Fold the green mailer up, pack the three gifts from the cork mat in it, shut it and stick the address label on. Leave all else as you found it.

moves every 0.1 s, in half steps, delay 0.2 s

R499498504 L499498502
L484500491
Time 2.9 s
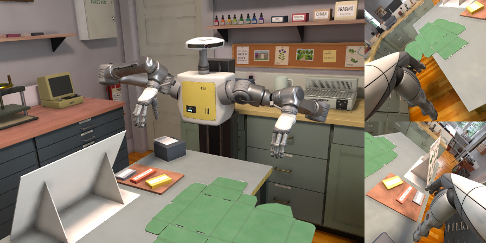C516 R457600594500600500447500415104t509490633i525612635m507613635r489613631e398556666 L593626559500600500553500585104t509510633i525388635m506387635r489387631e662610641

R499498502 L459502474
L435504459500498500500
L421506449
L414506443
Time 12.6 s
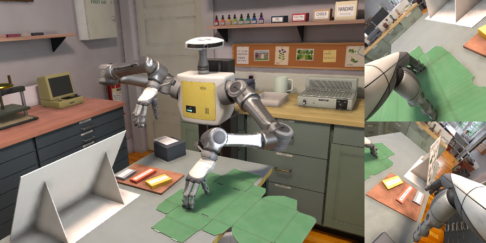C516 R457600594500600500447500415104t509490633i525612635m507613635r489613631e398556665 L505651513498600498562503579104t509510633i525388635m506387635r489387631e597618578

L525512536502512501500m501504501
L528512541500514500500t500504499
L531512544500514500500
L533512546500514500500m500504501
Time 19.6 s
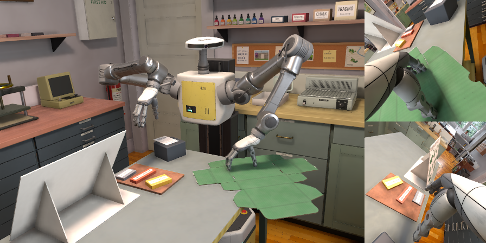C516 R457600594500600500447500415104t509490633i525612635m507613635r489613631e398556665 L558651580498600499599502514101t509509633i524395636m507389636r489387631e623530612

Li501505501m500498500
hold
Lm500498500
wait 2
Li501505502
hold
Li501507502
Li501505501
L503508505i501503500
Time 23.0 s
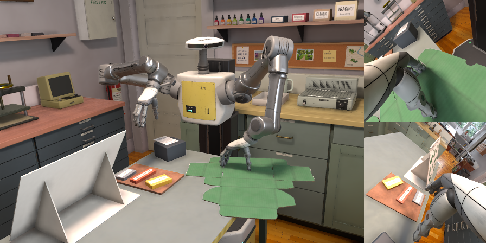C516 R457600594500600500447500415104t509490633i525612635m507613635r489613631e398556665 L552651580498600501586502449101t509508633i525389635m508391636r489387631e599528600

hold
L499508502m499489499
Lm499489498
L499510502502502501500m499488498
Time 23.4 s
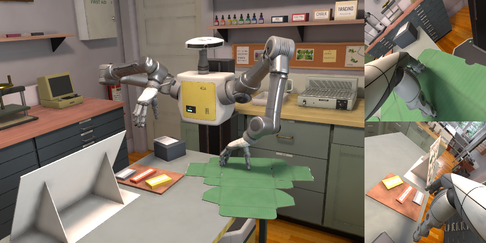C516 R457600594500600500447500415104t509490633i525612635m507613635r489613631e398556665 L552651581498600500586502448101t509507633i525389635m508390636r489387631e600528601

L501510502502506501500
L503510503502508501500m499488498
L503508503502512501500
L503510503502516501500m501488498
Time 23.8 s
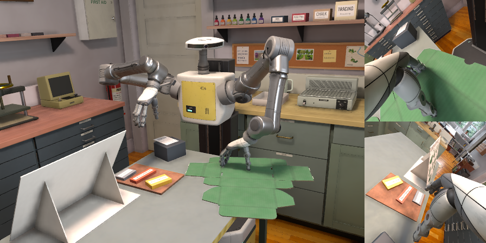C516 R457599595500600500447500415104t509490633i525612635m507613635r489613631e398556665 L552651581498600501585502447101t509506634i525389635m506389636r489387631e600528600

L505510505502518501500m502489498
L503508505501518502500
L501508504501520502500i500498499m503491498
L497510503502520501500m504493498
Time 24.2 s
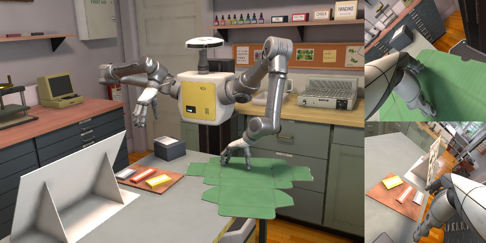C516 R457600594500600500447500415104t509490633i525612635m507613635r489613631e398556665 L553651580499600500580501441102t509505634i525389635m503385635r489387631e598528600

L496508501502518501500
L494508500504518501500t500499500i501497499m505496499
L490508499502518501500m505496499
L487508501502516501500m506497500
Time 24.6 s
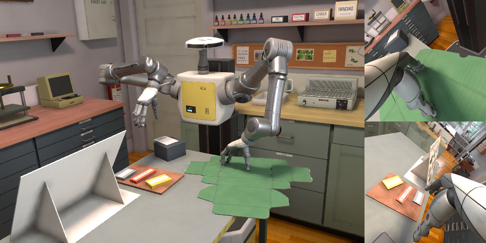C516 R457600594500600500447500415104t509490633i525612635m507613635r489613631e398556665 L553651580499600500573501432104t509507633i525389635m503383634r489387631e598530598

L490508499502514501500i500497499m506498500
L492508500502512501500
L494508500i499498499m505500500
L496510501502506501500m504500501
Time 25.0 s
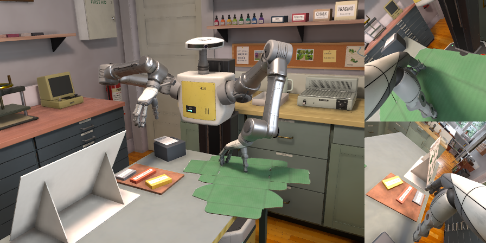C516 R457599594500600500447500415104t509490633i525612635m507613635r489613631e398556665 L551651579499600501567501425104t509508633i526388635m506383634r489387631e597532596

Li499501501m504501501
Lm503502501
Lm503502501
Lm503503501e503514490
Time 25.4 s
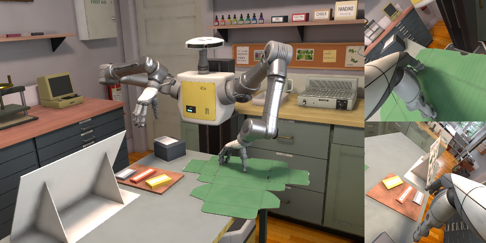C516 R457599595500600500447500415104t509490633i525612635m507613635r489613631e398556665 L550651579499600501565502424104t509509633i525388635m507384635r489387631e597533596

Lm502503501
Lm502504501
hold
Lm502505501
